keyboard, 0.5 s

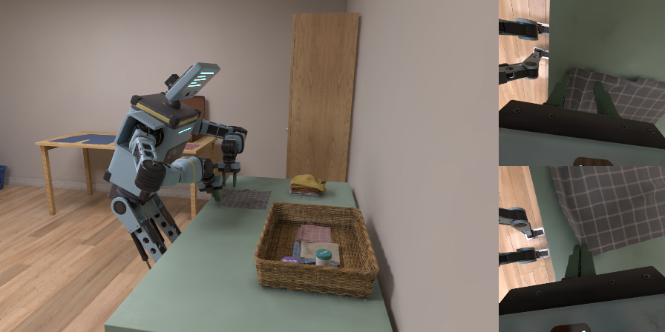R -146 584 1624, 27 87 42, 96 -21 -20, 2. L -100 586 1850, 0 100 -1, 98 -1 -20, 44. Base. Camera 622, 0 25 97, 100 -1 0

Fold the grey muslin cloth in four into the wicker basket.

R> x2 L> f18
